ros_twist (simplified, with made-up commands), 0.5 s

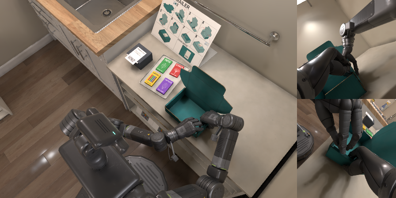R 534 -116 811, 0 -4 -100, -6 100 -4, 3, tips 16 42 123, 20 60 125, 4 60 123, -12 60 120, -28 59 109. L 479 -112 875, 75 -24 -62, -59 19 -78, 0, tips 14 -41 124, 22 -49 125, 4 -50 125, -13 -51 122, -28 -53 109. Base. Camera 100 -290 1979, 24 39 -89, 74 -66 -9

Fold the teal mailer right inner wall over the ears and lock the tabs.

right_twist: {linear: {x: -0.003, y: 0.001, z: 0.002}, angular: {x: 0.00, y: 0.00, z: 0.00}}
right_gripper: {position: 0.000}
right_thumb: {thumb_x: 0.000, thumb_y: 0.000, thumb_z: 0.000}
right_index: {index_x: 0.000, index_y: 0.000, index_z: 0.000}
right_middle: {middle_x: 0.000, middle_y: 0.000, middle_z: 0.000}
right_ring: {ring_x: 0.000, ring_y: 0.000, ring_z: 0.000}
right_little: {little_x: 0.000, little_y: 0.000, little_z: 0.000}
left_twist: {linear: {x: -0.004, y: 0.001, z: -0.061}, angular: {x: 0.00, y: 0.00, z: 0.00}}
left_gripper: {position: 0.000}
left_thumb: {thumb_x: 0.005, thumb_y: -0.052, thumb_z: -0.030}
left_index: {index_x: -0.002, index_y: 0.029, index_z: -0.015}
left_middle: {middle_x: 0.001, middle_y: 0.016, middle_z: -0.008}
left_ring: {ring_x: 0.000, ring_y: 0.000, ring_z: 0.000}
left_little: {little_x: 0.000, little_y: 0.000, little_z: 0.000}
cmd_vel: {linear: {x: 0.000, y: 0.000}, angular: {z: 0.000}}
